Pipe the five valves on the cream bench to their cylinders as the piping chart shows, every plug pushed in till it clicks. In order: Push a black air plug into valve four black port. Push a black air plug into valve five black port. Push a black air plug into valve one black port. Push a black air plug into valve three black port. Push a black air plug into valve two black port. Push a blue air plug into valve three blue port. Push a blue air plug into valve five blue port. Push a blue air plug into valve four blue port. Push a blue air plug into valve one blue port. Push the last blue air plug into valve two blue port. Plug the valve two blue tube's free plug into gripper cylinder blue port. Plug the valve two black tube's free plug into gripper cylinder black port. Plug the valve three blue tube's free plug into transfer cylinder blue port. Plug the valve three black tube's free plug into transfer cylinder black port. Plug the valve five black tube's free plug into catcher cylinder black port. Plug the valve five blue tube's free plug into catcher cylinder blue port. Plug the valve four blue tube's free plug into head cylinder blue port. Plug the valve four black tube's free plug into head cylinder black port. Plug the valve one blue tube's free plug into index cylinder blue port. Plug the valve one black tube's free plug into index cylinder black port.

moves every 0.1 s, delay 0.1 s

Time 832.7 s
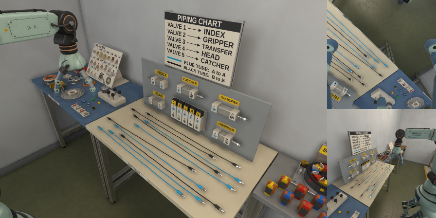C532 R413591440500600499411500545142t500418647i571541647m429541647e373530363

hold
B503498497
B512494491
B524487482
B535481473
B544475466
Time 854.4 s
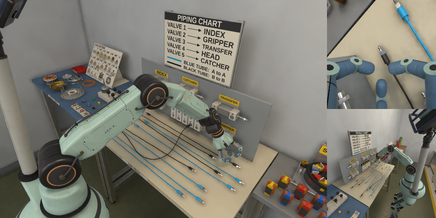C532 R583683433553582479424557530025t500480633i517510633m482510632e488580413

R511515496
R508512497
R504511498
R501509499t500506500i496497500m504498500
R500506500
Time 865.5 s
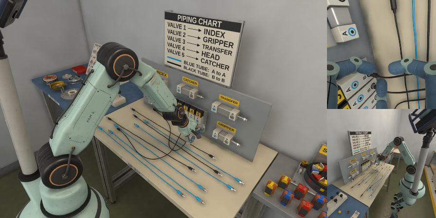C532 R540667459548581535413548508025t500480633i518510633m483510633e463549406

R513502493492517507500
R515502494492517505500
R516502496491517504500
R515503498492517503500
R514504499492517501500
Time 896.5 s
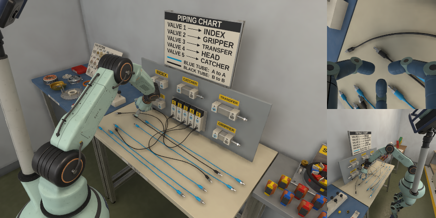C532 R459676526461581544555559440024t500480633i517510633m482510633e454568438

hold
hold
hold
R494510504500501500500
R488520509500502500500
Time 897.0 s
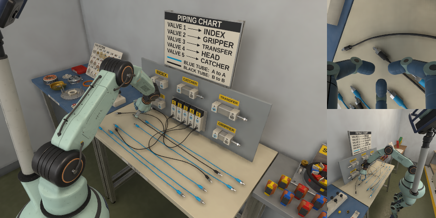C532 R458679528460582541557557442024t500480633i517510633m482510633e454572441

R487522511
R489520510
R492515508
R494513506
R497511504
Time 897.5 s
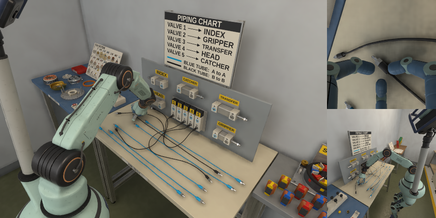C532 R452689533460582542557557441024t500480633i517510633m482510633e452579446

R499509502t500505500i495497500m504498500
R500506500
R500506500t500505500m505499500
Rt500504500i495499500m505500501
Rt500501500i495499500m505500501
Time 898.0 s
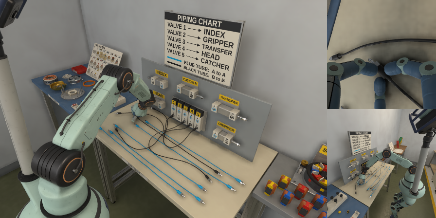C532 R452692533461582542557557441014t500485633i513506633m485505632e452582447

Rt500499500i499501500m505500501
Rm503501500
Rt500502499i496500498m503501498
Rt500504498i494499497m504500497
Rm505500497
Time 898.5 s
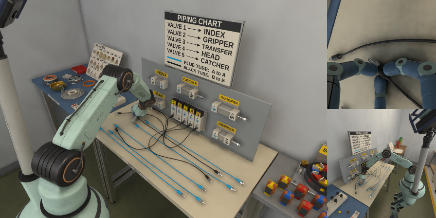C532 R452692533461582542557557441011t500485632i512505632m488504632e452582447

Ri493498497
R499503500m506500496
R500494499500501500500
R502484498500502501500
R506475494501508502500i493498496m507499496
R509473488501514504500t500500501
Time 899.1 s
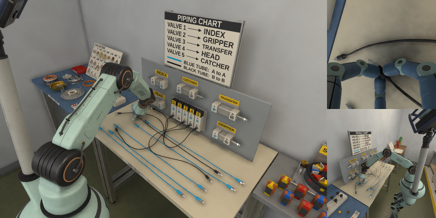C532 R453687533461582543554558439009t500488630i511504633m487505632e452579446

R512476483502517505500i493499496
R516481480502518505500
R518485477501517504500
R519488476501517504500
R519491475501518505500
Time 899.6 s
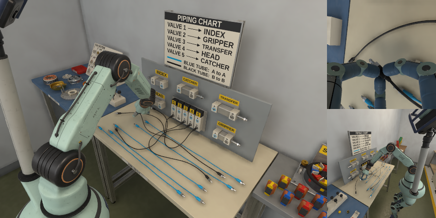C532 R461676523471577556528563428009t500488631i511505633m487505632e452565436

R521492475501518505500
R521493476502517504500
R522495476502517504500
R523496477501518505500t500499501i494500496m507500496
R524496479501518505500t500498501
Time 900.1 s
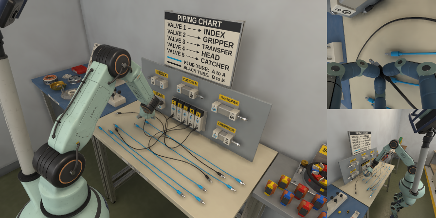C532 R473672510485573566497567426009t500488631i511505633m487505632e454556426

R524497480501518504500t500499501
R526497480501518504500i493499495m508499495
R526498481502518505500t500501500
R527499483502517505500i493499496
R528501485501518504500m507500496
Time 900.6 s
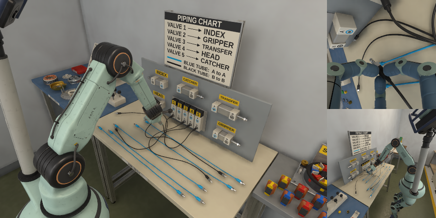C532 R487671499502571571467567434010t500487632i512505632m487505632e456552420

R529501487501518504500
R530502489502518504500m508499495
R530504493502518504500
R530506500501518504500
R528508507501517504500
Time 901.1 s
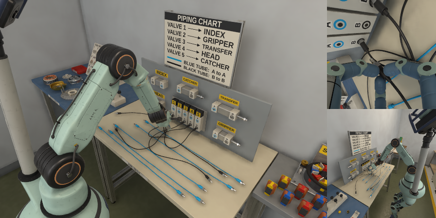C532 R504672494519570569442565451010t500487632i512506632m487505632e460553418

R523509512501513503500
R517508514501508502500t500502498i493497496m507498496
R509504509t500502499i494498497m506499497
Rt500501500m505499498
R501500500500500499500i495498497
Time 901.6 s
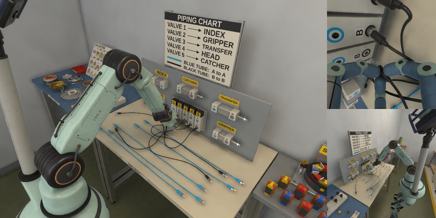C532 R513676499527570566431562462009t500489631i511505633m487505632e463559422

Rm506499497
Ri494498497
Rt500501500
R503501503502497498500t500501499i493497496m507498496
R506502505503495497500t500502499
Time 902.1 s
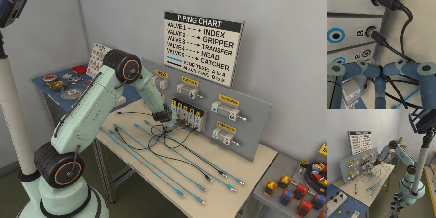C532 R514676499528570566432563462009t500489631i511505633m487505633e463559422

R507502505502496498500
R505501504
R505500505i493497496m508498496
R505499506i492496495m509498495
R506500507502501498500t500502499i491496494
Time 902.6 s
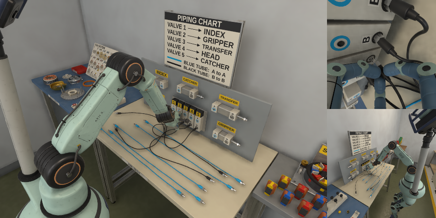C532 R517676502527567569435566461008t500490630i511506633m487505633e466562423

R507500508503502497500m510497494
R506500506503502497500
hold
Ri491494494
R503500503500499500500
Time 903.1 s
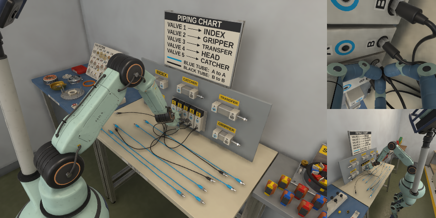C532 R518676503531564570437569465007t500492629i511507633m487505633e466563424

hold
hold
hold
hold
hold
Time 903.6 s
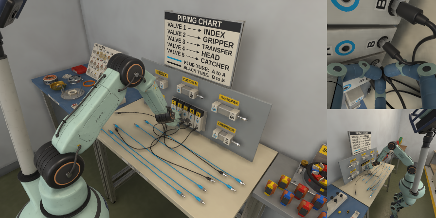C532 R518676503530564570437569464007t500492629i511507633m487505633e466563424

hold
hold
hold
hold
hold
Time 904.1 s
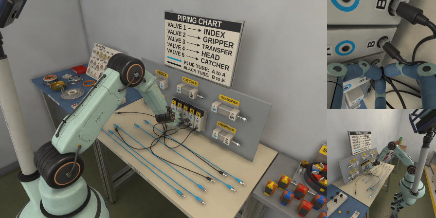C532 R518676503530564570437569464007t500492629i511507633m487505633e466563424

R502500502i492495495m509497495
R501500501t500496502i497498497m505500497
R500501501502502497500t500492503i503501499m499503499
R498501500505503494500t500491503i505503499m497504499
R496502499508505490500t500491503i505503500m496505500
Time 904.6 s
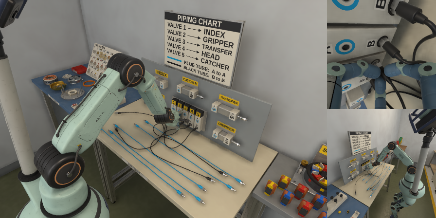C532 R518676503533562571438571467011t500488630i512507632m487506632e466563424

R495503497509507487500t500493502i505503501
R495504495509507486500t500497501
R494504494510507486500t500501500i503502501
R494503495510508487500t500501500
R494504495510507487500t500506500i497499501m504499501
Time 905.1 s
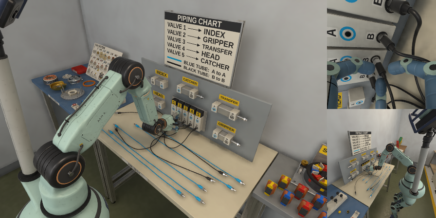C532 R516677502553539575453588487022t500481633i517510633m484508632e465569430

R496503497506505491500i496498500
R499502499t500505500i495497500m504498501
Rt500505500i495497500m505498500
R501501501t500504500i495497500m505497500
R502501502t500505500i495497500m505497500
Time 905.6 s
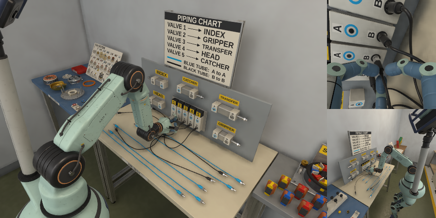C532 R515677500561528574462592496010t500488633i512507633m489506633e464575435

R503501503t500505500i495497500m501500500
R505501506t500499500i495497499m500500499
R508501509t500502498i495497496m506496496
R510501511t500503498i493495494m509494494
R511500512t500503500i495497496m508495496
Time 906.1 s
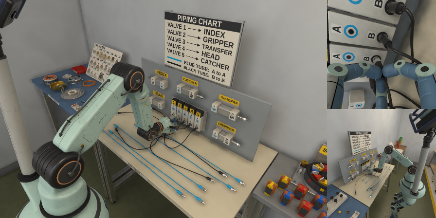C532 R516677501561529574462592496004t500492630i509506632m490506633e465575435

R512501512
Rt500502501
R507501508
R504501504
R504502504
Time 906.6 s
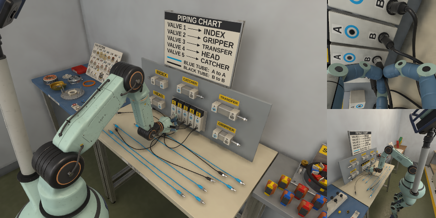C532 R516677502561529574462592496004t500493630i509506632m490507632e465575435

R504502504
hold
hold
hold
hold
